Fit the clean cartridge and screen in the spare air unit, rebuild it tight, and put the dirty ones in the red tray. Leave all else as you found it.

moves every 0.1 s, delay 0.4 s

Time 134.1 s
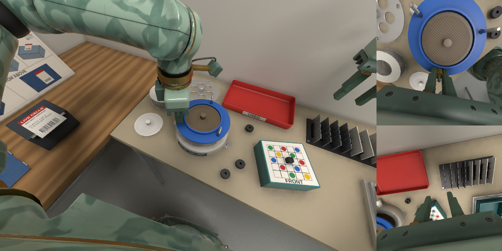C556 R599564313500600500592500462037e621510244 L492580310500600500506500400013e421518321 E517556

L515490485
L525507476500501500500
L532518469500502500500
L536523465500503500500
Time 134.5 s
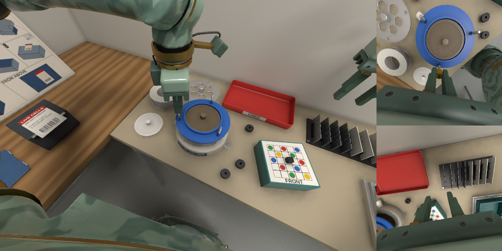C556 R599564313500600500592500462037e621510244 L492567310500600501506501400013e421509318 E517556

L537524464
L538524464500502499500
L538524463500503499500
L538525463e554516493
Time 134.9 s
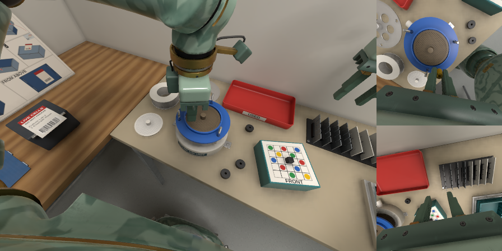C556 R599564313500600500592500462037e621510244 L500567303500600500505500400013e433507319 E517556

L537526464500502499500
L534527467500502499500
L529530471500502499500
L518533482
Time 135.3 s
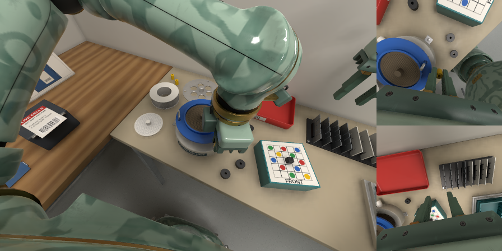C556 R599564313500600500592500462037e621510244 L516577288499600500501500400013e456509319 E517556

L508535493
L501527499
L500516500
L500507500
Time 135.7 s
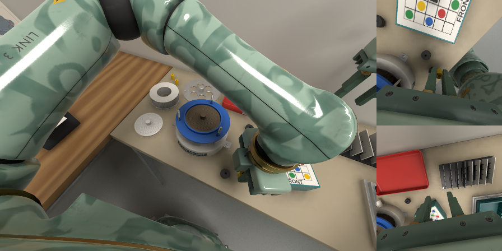C556 R599564313500600500592500462037e621510244 L532590272499600500498500400013e476517314 E517556

hold
hold
L500500500
hold
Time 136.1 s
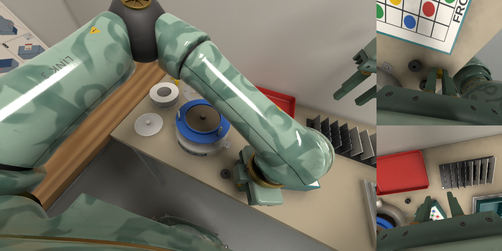C556 R599564313500600500592500462037e621510244 L534601270500600500498500400013e480524313 E517556

hold
hold
L500500500500500500517
hold
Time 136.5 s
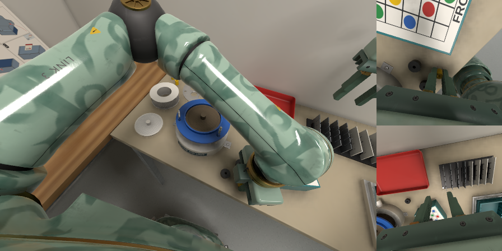C556 R599565313500600500592500462037e621510244 L534601271500600500497500400013e480524313 E517556

hold
hold
L500498499
L499487499
